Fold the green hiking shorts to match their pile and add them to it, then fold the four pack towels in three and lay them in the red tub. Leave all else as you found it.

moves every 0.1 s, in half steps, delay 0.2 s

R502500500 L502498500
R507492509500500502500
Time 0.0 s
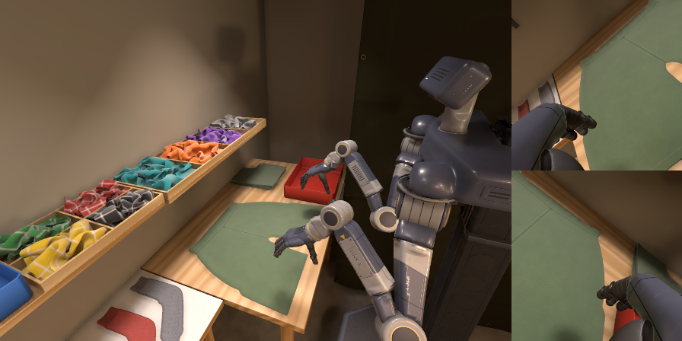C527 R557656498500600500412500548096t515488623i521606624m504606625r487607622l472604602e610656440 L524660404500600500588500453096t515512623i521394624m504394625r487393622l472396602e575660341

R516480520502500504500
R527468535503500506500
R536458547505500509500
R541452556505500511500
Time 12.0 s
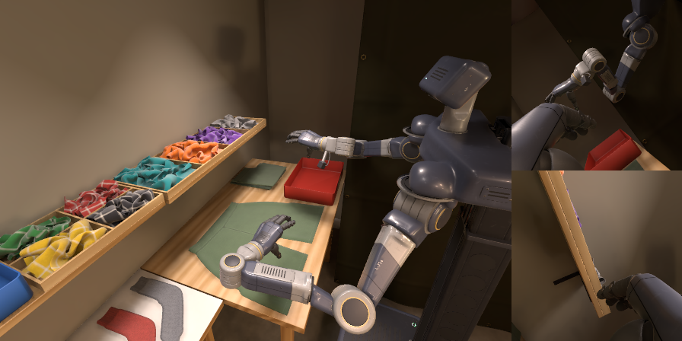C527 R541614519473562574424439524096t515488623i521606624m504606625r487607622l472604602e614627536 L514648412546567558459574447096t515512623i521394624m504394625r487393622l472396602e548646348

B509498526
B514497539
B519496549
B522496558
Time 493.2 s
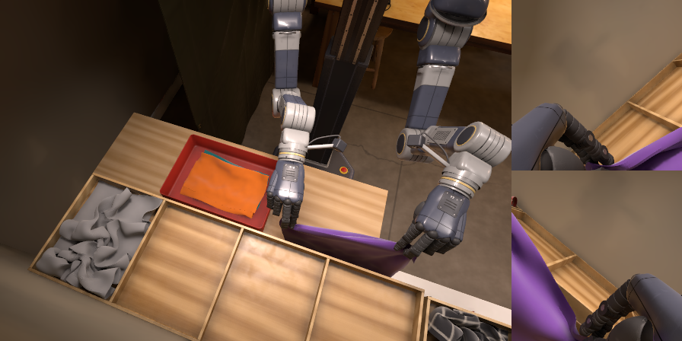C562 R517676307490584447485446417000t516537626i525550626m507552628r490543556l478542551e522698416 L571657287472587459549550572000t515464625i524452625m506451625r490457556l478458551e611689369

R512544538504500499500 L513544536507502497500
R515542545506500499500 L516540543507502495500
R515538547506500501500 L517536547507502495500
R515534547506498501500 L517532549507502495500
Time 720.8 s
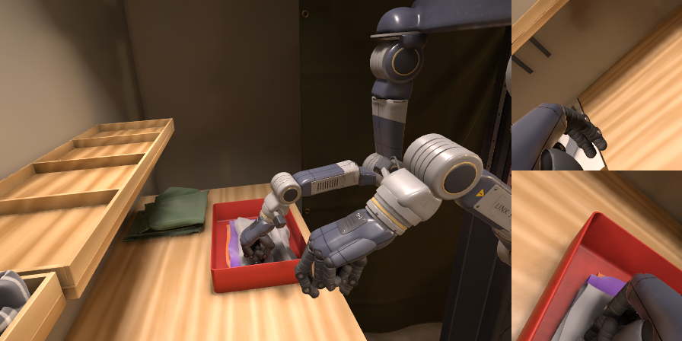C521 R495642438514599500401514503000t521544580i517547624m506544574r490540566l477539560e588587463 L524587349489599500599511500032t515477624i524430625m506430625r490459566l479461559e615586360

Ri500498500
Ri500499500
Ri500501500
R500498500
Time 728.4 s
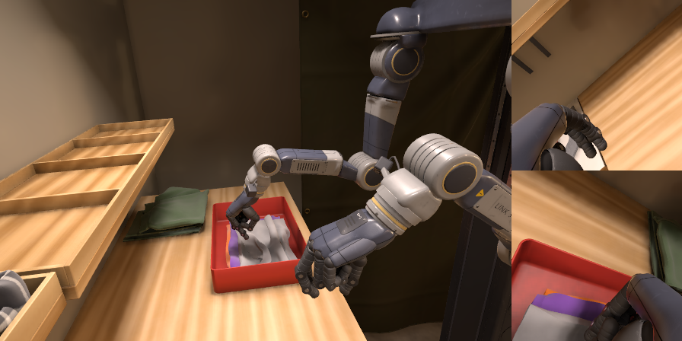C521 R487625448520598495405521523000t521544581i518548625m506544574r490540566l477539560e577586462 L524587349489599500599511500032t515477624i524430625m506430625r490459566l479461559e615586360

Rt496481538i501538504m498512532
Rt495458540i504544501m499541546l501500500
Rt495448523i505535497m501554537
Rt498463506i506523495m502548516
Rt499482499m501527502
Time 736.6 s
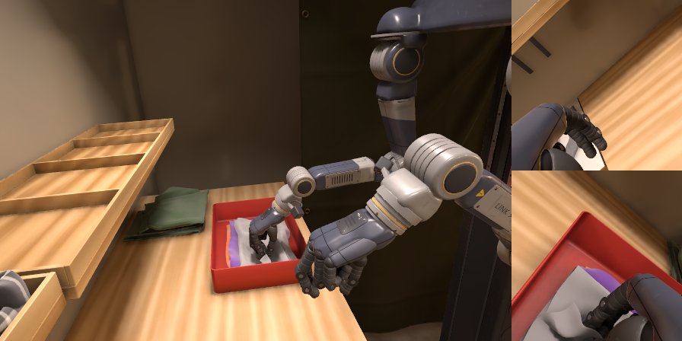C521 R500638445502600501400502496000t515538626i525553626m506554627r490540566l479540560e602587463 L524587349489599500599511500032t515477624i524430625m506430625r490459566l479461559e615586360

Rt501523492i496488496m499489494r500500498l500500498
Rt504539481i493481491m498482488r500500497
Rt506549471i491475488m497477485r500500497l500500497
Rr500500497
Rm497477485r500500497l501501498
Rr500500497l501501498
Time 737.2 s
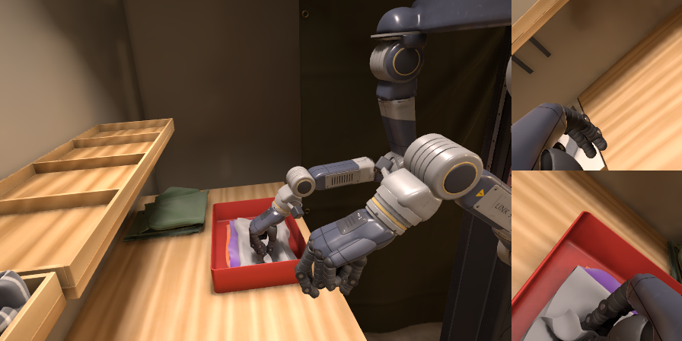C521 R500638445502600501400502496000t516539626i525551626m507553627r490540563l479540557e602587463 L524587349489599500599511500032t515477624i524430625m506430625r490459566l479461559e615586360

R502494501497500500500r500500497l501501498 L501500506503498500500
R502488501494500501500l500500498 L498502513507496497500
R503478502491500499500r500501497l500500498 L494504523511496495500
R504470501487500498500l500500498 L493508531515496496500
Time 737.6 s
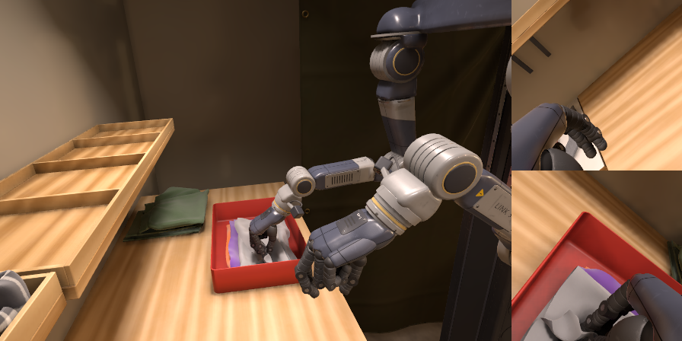C521 R500638445502600499400502496000t516539626i525551626m507553627r490540560l479541555e602587463 L524588350490599501599510501032t515477624i524430625m506430625r490459566l479461559e614586360

R504466501487500498500l500501498 L490510539519494494500
R505466503485500497500r500501498l500501498 L488512545522492493500
R505468503482502497500 L488514548523492495500
R503472502484500498500r499501499 L487516550523492495500
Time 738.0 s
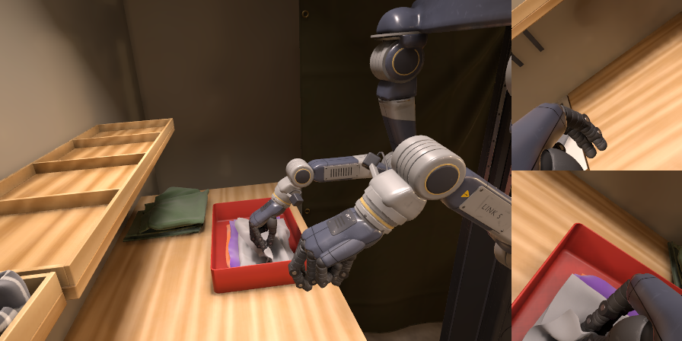C521 R501631445504599490400503496000t516539626i525551626m507552627r490541557l478541552e602587462 L522590358494599514600505506032t515477624i524430625m506430625r490459566l479461559e612587359

R505474503484500498500r499502499 L487516550522492493500
R505472503482500497500 L489518551522492493500
R506474502482498497500r500501500 L488518552525492496500
R505476503484498498500 L488520552524492497500
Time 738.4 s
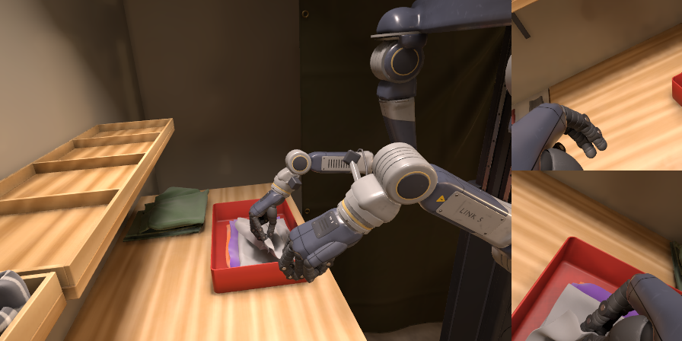C521 R502625445505597477400504496000t516539626i525551626m507552627r490543556l478542551e601587461 L519593369497595530599498513032t515477624i524430625m506430625r490459566l479461559e611587358

R505476503484500498500 L489522554523490499500
R506478502484500498500 L488524555524490500500
R508480503484500498500 L487524557524492500500
R508482503481500499500 L487524557523492499500
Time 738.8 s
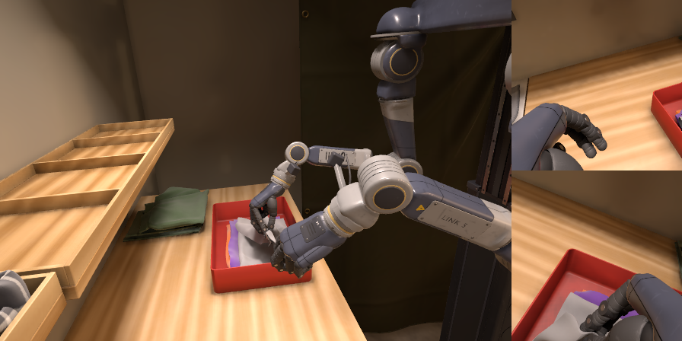C521 R502620445507593465400505494000t516539626i525551626m507552626r490543556l478542551e601587461 L515598382497588547598493519032t515477624i524430625m506430625r490459566l479461559e613587357

R506484502482498497500 L487526557523490499500
R506488502484498498500 L486528558524490500500
R506490502488500499500 L488528558523492499500
R504494501491500499500 L489528554521492498500
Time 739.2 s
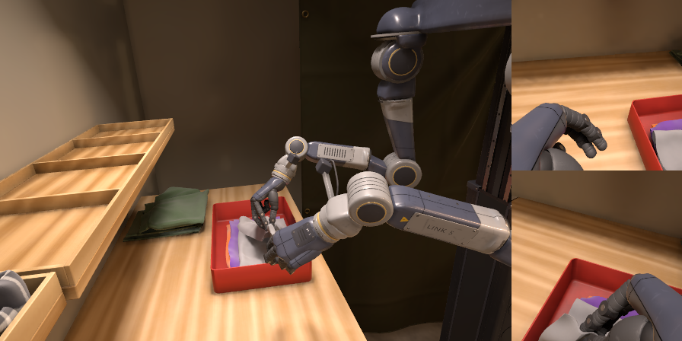C521 R504616445508588453400505493000t516539626i525551626m507552626r490543556l478542551e600587460 L512604396494578562596488524032t515477624i524430625m506430625r490459566l479461559e614587357

R502496501493500500500 L489524546517492500500
R502498501 L493518537514494500500
L497510522509496501500
hold
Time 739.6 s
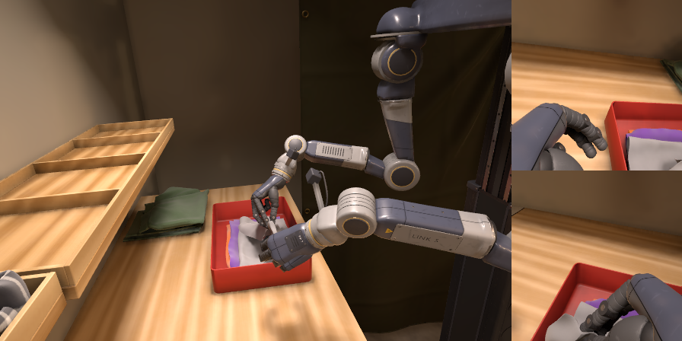C521 R504615445509585447400505493000t516539626i525551626m507552626r490543556l478542551e599587460 L509609408491568573595483527032t515477624i524430625m506430625r490459566l479461559e613587356

hold
hold
hold
hold
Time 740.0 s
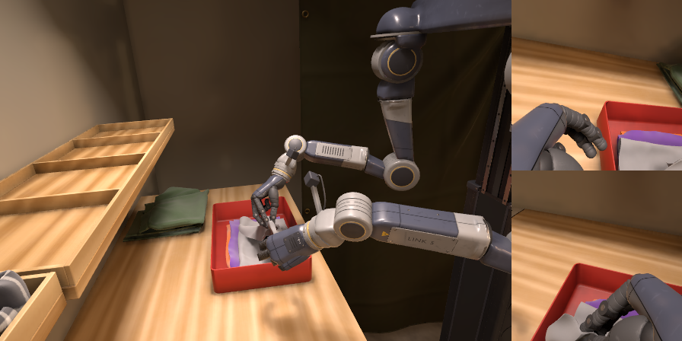C521 R504615445509585447400505493000t516539626i525551626m507552626r490543556l478542551e599587460 L508610410490566574595483528032t515477624i524430625m506430625r490459566l479461559e613587356

hold
R504500498 L501498498
hold
R501498498
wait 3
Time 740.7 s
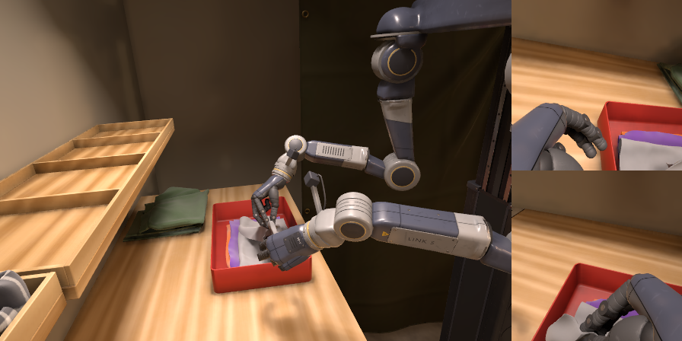C521 R504615445509585447400505493000t516539626i525551626m507552626r490543556l478542551e599587460 L508610409490566574594483528032t515477624i524430625m506430625r490459566l479461559e613587356

L499500504503504500500t500497500i500504500m500504500
L495500511504510501500t500496500i500505500m500505500
L491502516507514505500t500496500i500505500m500505500
L489502519509516504500t500496500i500505500m500505500
L487502522509518504500t500496500
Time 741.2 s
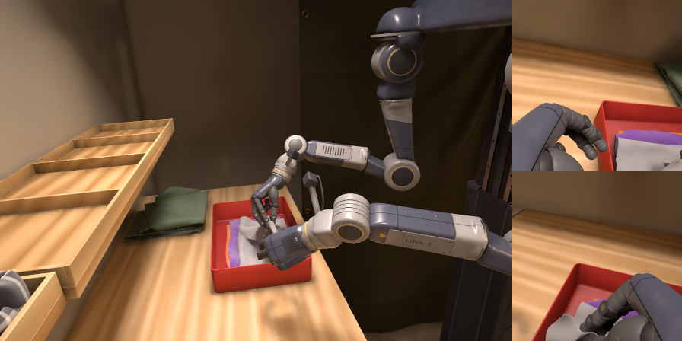C521 R504615445509585447400505493000t516539626i525551626m507552626r490543556l478542551e599587460 L507610411493565576596483523025t515474624i524434625m506434625r490459566l479461559e610587356

L486504527509520504500
L486504527509522504500t500497499i500502499m500502499
L484502526509522504500t501490497i499506498m500506497r500500498l500500498
L484502526508520506500t500499500i500501500m500501500r500501500l500500501
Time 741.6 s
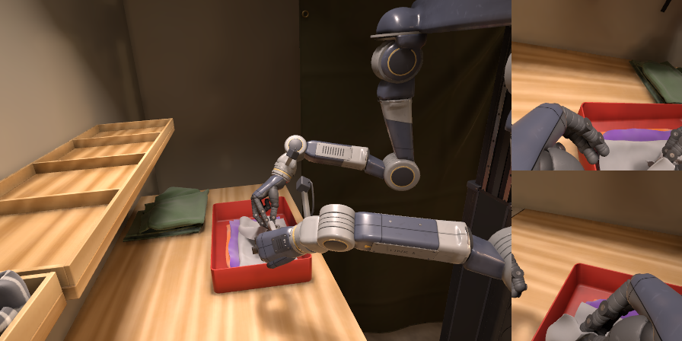C521 R504615445508585447400505493000t516539626i525551626m507552626r490543556l478542551e599587460 L504611417503559581599485507017t515470624i524438625m506438625r490459566l479461559e603587356

L484502526508520506500t500495499i499502500m500502499r500500499l500500499
L487502525509520504500t501490497i499504499m500504499r500500497l501500498
L488500521509518504500t499503501i500497501m500497501r500500501l500500501
L490500517508514503500
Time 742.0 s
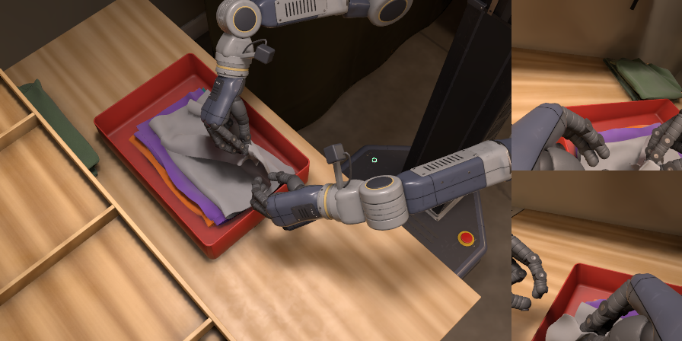C562 R485736389538585462424505436000t516539626i525551626m507552626r490543556l478542551e554709456 L495733369463554576586489550008t516464623i523441625m506441624r490460565l479461559e609709368

L488500508502510506500t499509503r500500502l500500502
L496500506501504502500r500500501
L501500502
hold
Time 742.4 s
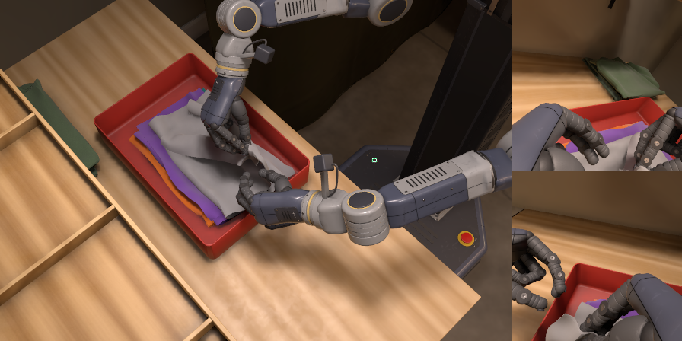C562 R485736389538585462424505436000t516539626i525551626m507552626r490543556l478542551e554709456 L491733371469550581591492541015t515468624i523438626m506438625r490460566l479461560e605708365

hold
L501506508
L499512515
L500516519
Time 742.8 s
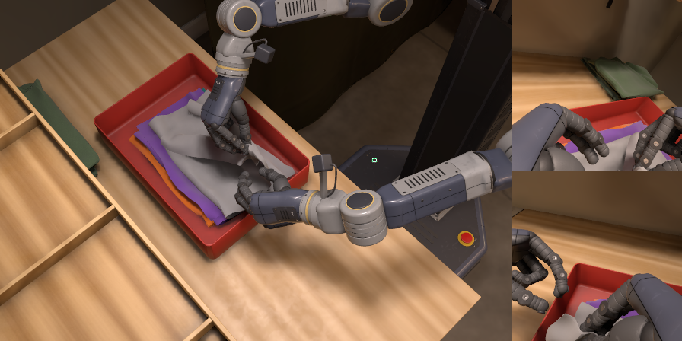C562 R485736389538585462424505436000t516539626i525551626m507552626r490543556l478542551e554709456 L491734371468550581591491541016t515469625i523438626m506438625r490460566l479461560e605708365

L500514519
L501510516
L502506512
L506504511
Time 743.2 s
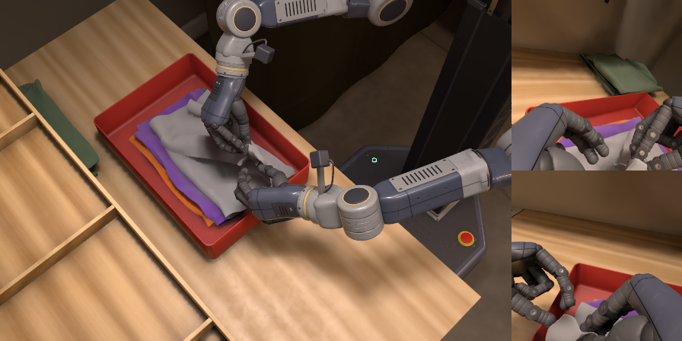C562 R485736389538585462424505436000t516539626i525551626m507552626r490543556l478542551e554709456 L491737375469550581591491541016t515469625i523438626m506438625r490460566l479461560e606708366

L508504510
L507500508
L504498505
hold
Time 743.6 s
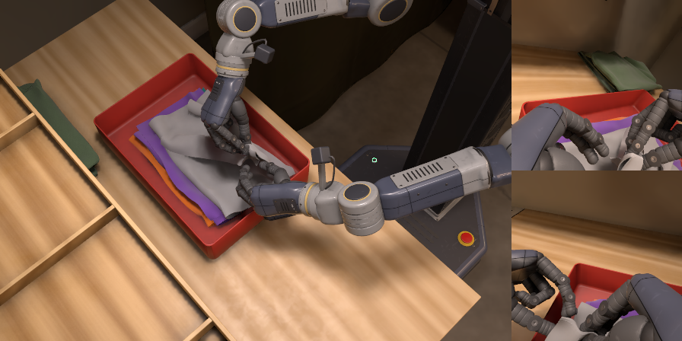C562 R485736389538585462424505436000t516539626i525551626m507552626r490543556l478542551e554709456 L492738377469550581591491541016t515469625i523438626m506438625r490460566l479461560e607708367

L503500501
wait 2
L499498504
L497500510
L496500512
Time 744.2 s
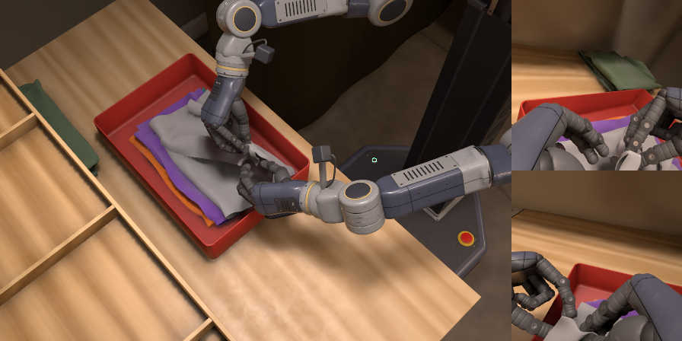C562 R485736389538585462424505436000t516539626i525551626m507552626r490543556l478542551e554709456 L492738377469550581591491541016t515469625i523438626m506438625r490460566l479461560e607708367

L495500510
L495500510
L495500510
hold
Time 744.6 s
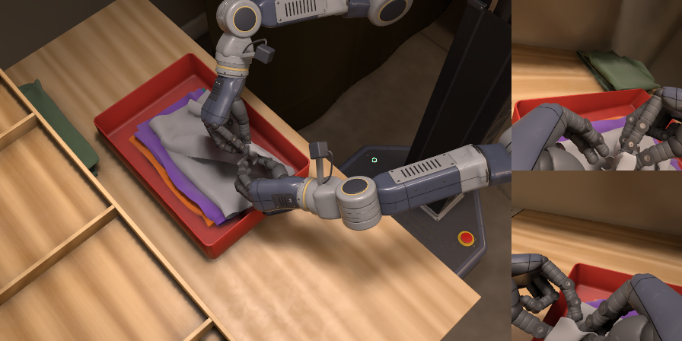C562 R485736389538585462424505436000t516539626i525551626m507552626r490543556l478542551e554709456 L490739380469550581591491541016t515469625i523438626m506438625r490460566l479461560e606708367

hold
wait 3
L503498501t500494500i500506500m500505500
L505498502
Lt500494500i500506500m500505500
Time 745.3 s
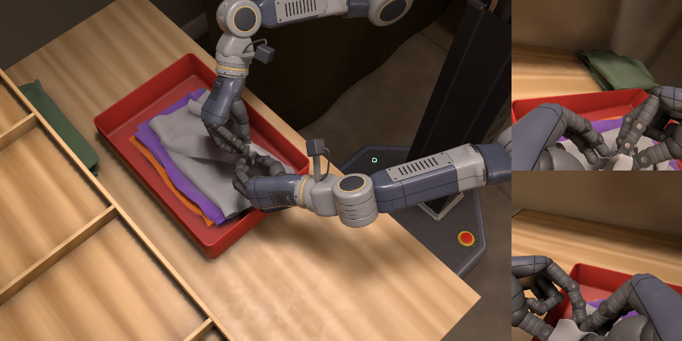C562 R485736389538585462424505436000t516539626i525551626m507552626r490543556l478542551e554709456 L490739381469550581591491541016t515469625i523438626m506438625r490460566l479461560e606708367

L505498502t500495500i500506500m500505500
L507498502t500495500i500506500m500505500
L507498502t500495500i500506499m500505500
L506498504t500494500i500502499m500505500
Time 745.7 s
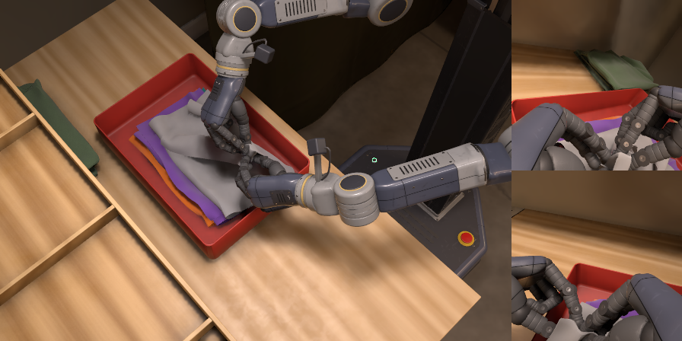C562 R485736389538585462424505436000t516539626i525551626m507552627r490543556l478542551e554709456 L490738381468550581591491541001t515461625i524445626m506445625r490460566l479461560e607708367

L506498504t500494500m500505500
Li499503499
Lt501491496i498510497m499506497r500500499l500500499
Lt500490496i498511497m499506497r500500498l500500498
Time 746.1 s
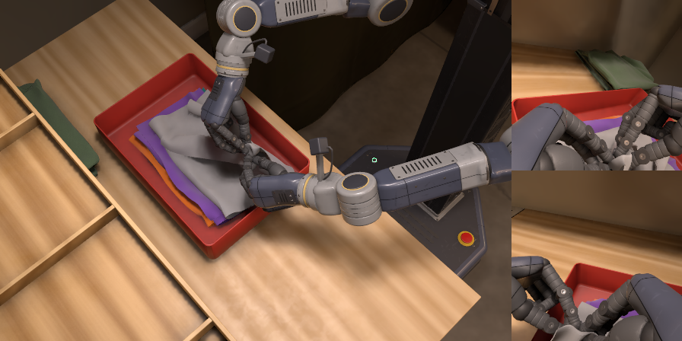C562 R485736389538585462424505436000t516539626i525551626m507552627r490543556l478542551e554709456 L491738381468550581591491541000t515458626i524445627m507449627r490460566l479461560e607708368

Lt501488496i498510497m499507497
Lt501488496m500507497r500500497l501499498
Lt501487496l501499498
Lt501486495i498506498m500508496r500500497l501499497
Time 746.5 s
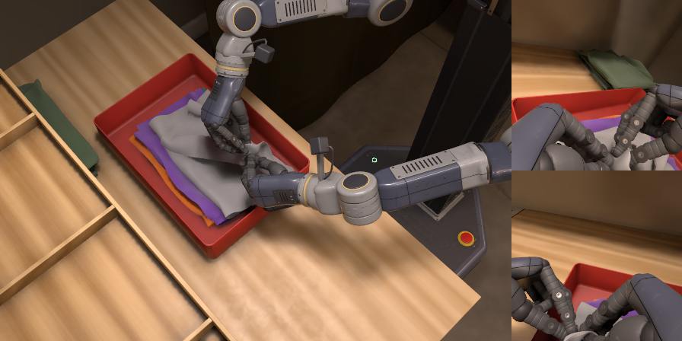C562 R485736389538585462424505436000t515539626i525551626m507552627r490543556l478542551e554709456 L491738381469550581591491541000t515456625i524451625m506450626r490460564l478461558e607708368

Lt502485494i498507497
Lt502483494i497508497m498510495r500499498l500500498
Lt502482494r500499498l500499498
Lt502481493i497509496m498511494r500499498
Lt502480492i497510496r500499498l500499498
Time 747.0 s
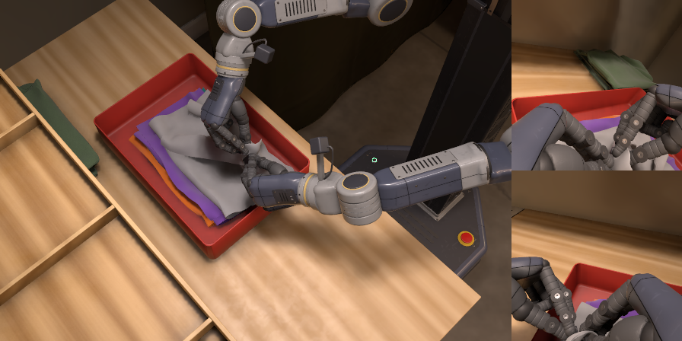C562 R485736389538585462424505436000t515539626i525551626m507552627r490543556l478542551e554709456 L491738381469550581591491541000t515455625i524452625m506450626r490460560l479460555e607708368

Lt503479492m501511494r500499498
Lt503480492i496510496m502511494
Lt503479491i496511495r500499498l500500499
hold
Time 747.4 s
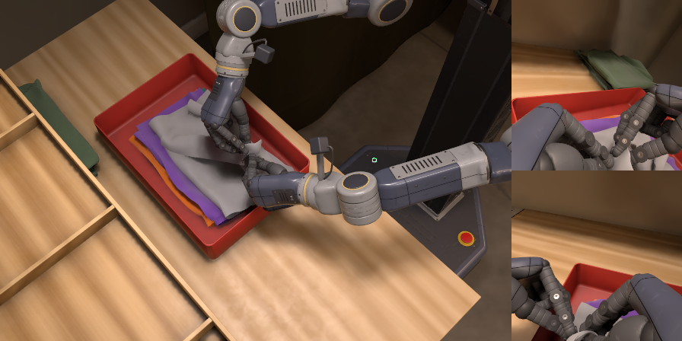C562 R485736389538585462424505436000t515539626i525551626m507552627r490543556l478542551e554709456 L491738381469550581591491541000t515453624i524452625m506451626r490458558l478459552e607708368

Li495510496
Ll500499499
Lr499499499
L503498497
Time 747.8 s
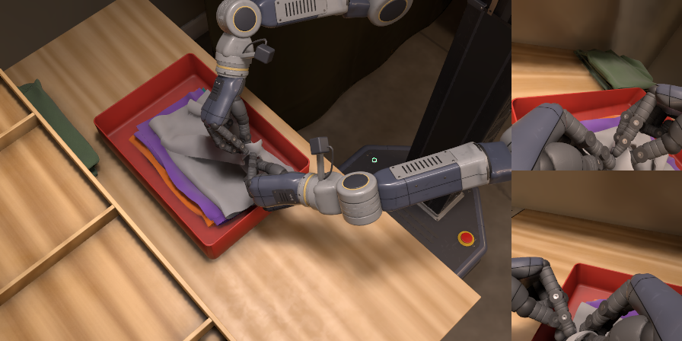C562 R485736389538585462424505436000t515539626i525551626m507552627r490543556l478542551e554709456 L491738381469550581591491541000t515447623i525453625m504459622r490458556l478459552e607708368

L506496492
L504494488
L504496488
hold
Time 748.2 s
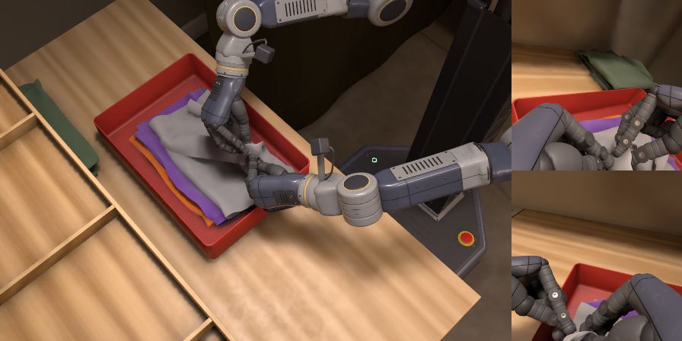C562 R485736389538585462424505436000t515539626i525551626m507552627r490543556l478542551e554709456 L491738380468550581591491541000t515447622i524452625m504459622r489457556l478458551e607708368

hold
Lt503481491i495513494m501505497
Lt504477488i494515493m500507496
Lt504473485i493516492m500509494
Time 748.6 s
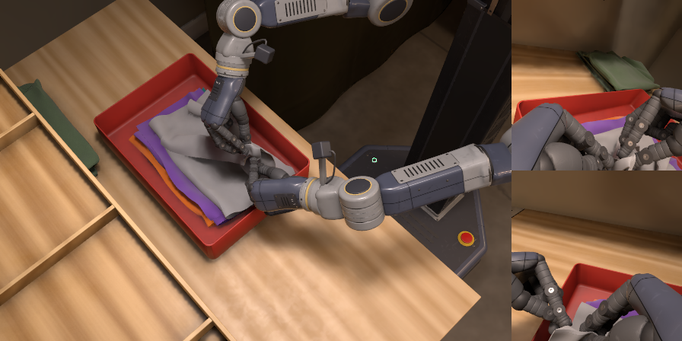C562 R485736389538585462424505436000t515539626i525551626m507552627r490543556l478542551e554709456 L492738379469550581591491541000t515447622i524452625m504459622r489457556l478458551e607708367

Lt504475486i493513493m499507495
Lt502483492i495509496m500503499
Lt503482491i495511495m500504498
Lt504478488i495514494m499505497
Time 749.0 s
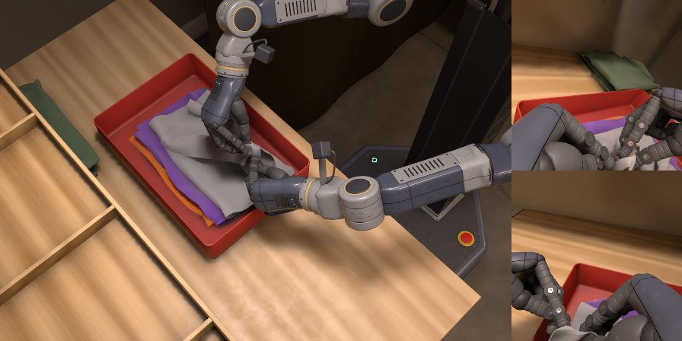C562 R485736389538585462424505436000t515539626i525551626m507552627r490543556l478542551e554709456 L492738379469550581591491541000t515446622i523453624m505461620r489457556l478458551e607708367

Lt504474485i492514493m499507495
Lt503481490i494511495m500504497
Lt503482491m500503498
Lt504480490i495513494m499504498
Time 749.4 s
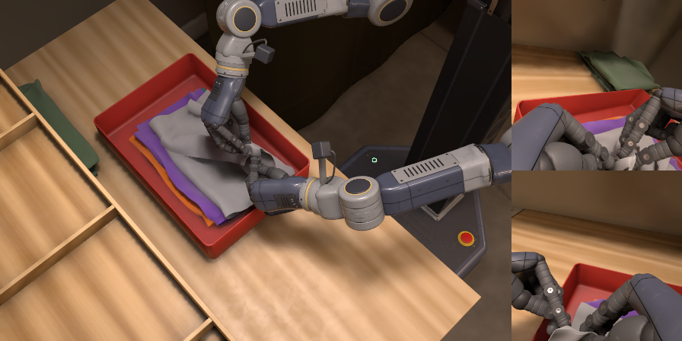C562 R485736389538585462424505436000t515539626i525551626m507552627r490543556l478542551e554709456 L492738379469550581591491541000t515445622i524453625m505461621r489457556l478458551e607708367

Lt502509503i501499500m501488505r500500501l501501501
Lt506472483i495518490m499507495r500501502l501501502
Lt506468480i493520489m499509494r500500501l501501501
Lt507465477i492521488m498512493
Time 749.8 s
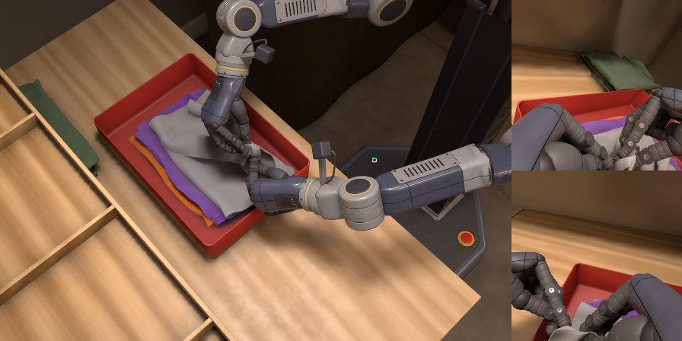C562 R485736389538585462424505436000t515539626i525551626m507552627r490543556l478542551e554709456 L492738379469550581591491541000t515447622i524451625m505461620r490457556l478458551e607708367

Lr500499499l500500499
Li493518490l500499499
Lt500511504i501496501m501487505
Lt499514504i501495500m501487504r500502504l501501503
Lt499513504i501496500m500488504r500502506l501502505
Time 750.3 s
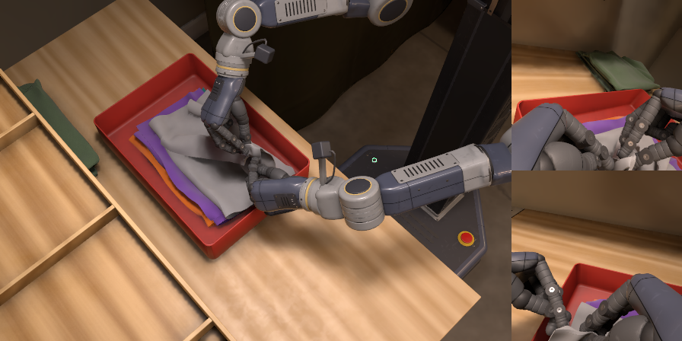C562 R485736389538585462424505436000t515539626i525551626m507552627r490543556l478542551e554709456 L492738379469550581591491541000t515445622i524453624m505461621r490457557l478458551e607708367

Li501497500r500502507l501502506
Lt498513504m499491505l500501504
Lr500501503l500501503
Rt504538480i494483492m498484489r500499502l500499501 Lt497513503i502497501
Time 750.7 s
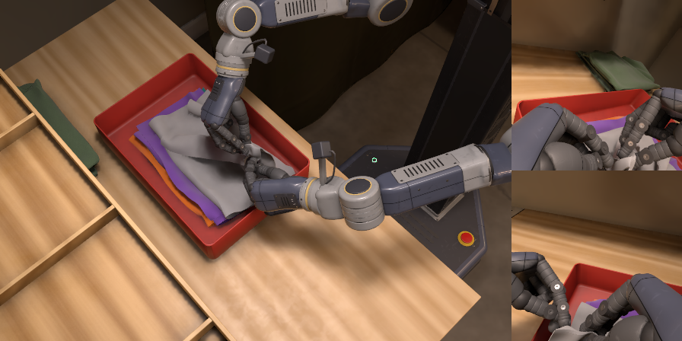C562 R485736389538585462424505436000t515539626i525551626m507552627r490543556l478542551e554709456 L492738379469550581591491541000t515445622i525452623m505458620r490459564l479461557e607708367

Rt501513493i498499498m499499495r500496504l501499504
Rt500493498i499507498m500511498r500498508l501498507 Lt497509502i501499501m498493504
Rt500488499i500514500m500513500r500499505l500499504 Li501498501r500499498l501499498
Rt500486500i500515499m500512501r500500503 Lr500500497
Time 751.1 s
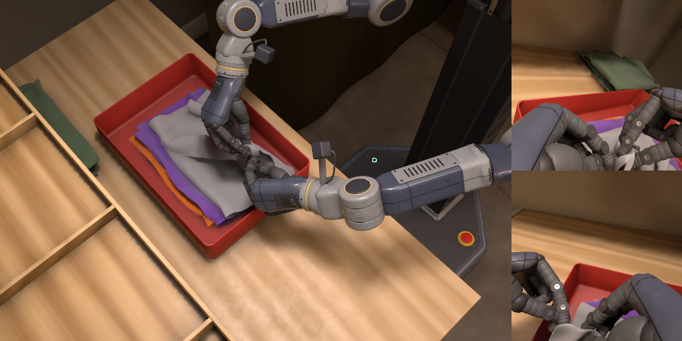C562 R485736389538585462424505436000t515539624i524554625m506556624r490540560l479540555e554709456 L492738379469550581591491541000t515445621i525452623m505458620r490460565l478461559e607708367

Rt500492501i500509501m500505501r500500502l500500502 Li502498501r500500497l501500497
Rt500498500i500501500m500500501 Lr500499498l500500498
Rt500501500m500499500r500500502 Lr500499498
Rm500499500r500500502 Lt496508503l500499499
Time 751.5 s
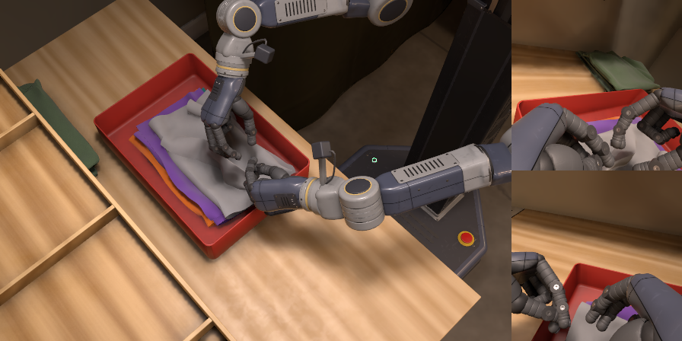C562 R485736389538585462424505436024t515527624i524566625m506566626r490540565l478540559e554709456 L492738379469550581591491541000t515446620i526452624m504457620r490459562l479461556e607708367

Rl501499501
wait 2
R499490504501500502500
R495480510
R490470514503500503500
R485464518505500502500
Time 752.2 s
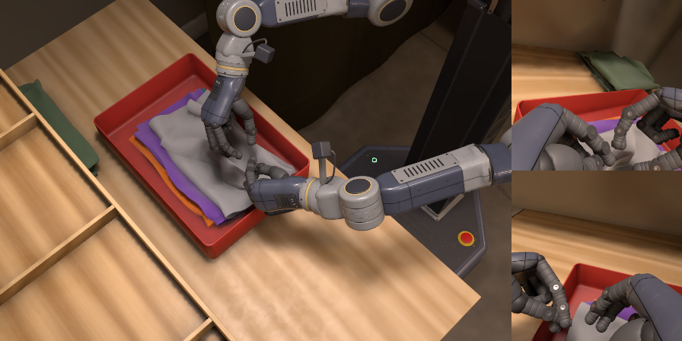C562 R484735389537585463423505436022t515528624i524565625m506566625r490540566l479539560e553709456 L492738379469550581591491541000t515446621i527451624m504457621r490459561l479460555e607708367

R479466526510498503500
R473472533512498504500
R472476535515498506500
R470478536515498506500
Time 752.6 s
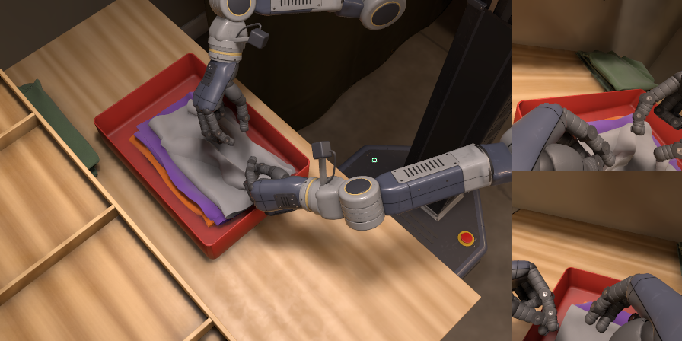C562 R480728394535588467424507436022t515528624i524565625m506566625r490540566l479539560e548709453 L492738379469550581591491541000t515446621i527451624m504457621r490459561l479460555e607708367

R468482536514498504500
R469486538514500504500
R472490535512500504500
R473494533510498503500 Lt497508502
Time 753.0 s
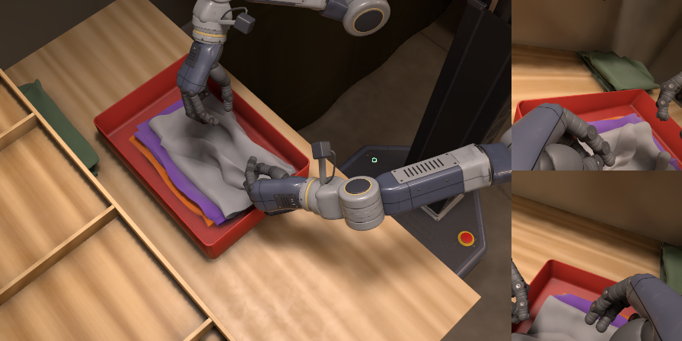C562 R473724403532592477424511436022t515528624i524565625m506566625r490540566l479539560e540709449 L492738379469550581591491541000t515446621i527451624m504457621r490459561l479460555e607708367

R479496526508498504500
R486496520505500502500
R493498511
hold
